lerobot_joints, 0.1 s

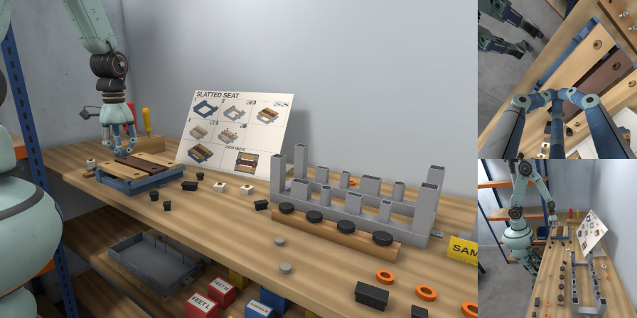R joints -13 16 135 -2 23 4, 319 75 113, -1 1 -100, 98 18 -1, 4, tips 0 -11 147, 9 4 146, -8 4 146. Torso joints 307. Base. Camera -114 -726 354, 74 60 -30, 62 -78 -2
{"j1.pos": -12.5, "j2.pos": 16.4, "j3.pos": 135.5, "j4.pos": -1.9, "j5.pos": 23.0, "j6.pos": 4.0, "grip.pos": 3, "thumb_x.pos": 0.0, "thumb_y.pos": -10.7, "thumb_z.pos": 146.6, "index_x.pos": 9.0, "index_y.pos": 3.8, "index_z.pos": 146.4, "middle_x.pos": -8.3, "middle_y.pos": 4.2, "middle_z.pos": 145.8, "t1.pos": 306.8, "forward.pos": 0.0, "left.pos": 0.0, "turn_left.pos": 0.0}

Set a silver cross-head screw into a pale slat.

{"j1.pos": -5.0, "j2.pos": 17.4, "j3.pos": 135.7, "j4.pos": -1.9, "j5.pos": 21.8, "j6.pos": -3.4, "grip.pos": 0, "thumb_x.pos": 0.0, "thumb_y.pos": -2.1, "thumb_z.pos": 142.2, "index_x.pos": -1.1, "index_y.pos": -1.1, "index_z.pos": 140.3, "middle_x.pos": 0.7, "middle_y.pos": -1.8, "middle_z.pos": 140.9, "t1.pos": 306.8, "forward.pos": 0.0, "left.pos": -0.2, "turn_left.pos": 0.0}
